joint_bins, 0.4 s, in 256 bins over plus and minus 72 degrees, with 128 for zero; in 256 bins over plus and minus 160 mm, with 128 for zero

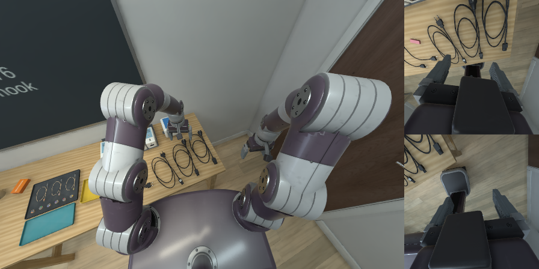R joints 25 2 18 131 0 29 -25, 290 -296 314, 0 0 -100, 0 -100 0, 94. L joints -20 34 5 101 0 39 13, 456 45 287, 1 0 -100, -12 -99 0, 93. Torso joints 839. Base. Camera 15 -11 906, 58 -8 -81, -13 -99 0

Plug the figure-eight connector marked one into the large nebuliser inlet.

128 128 128 128 128 128 128 255 130 120 138 146 132 104 74 231 128 128 128 128
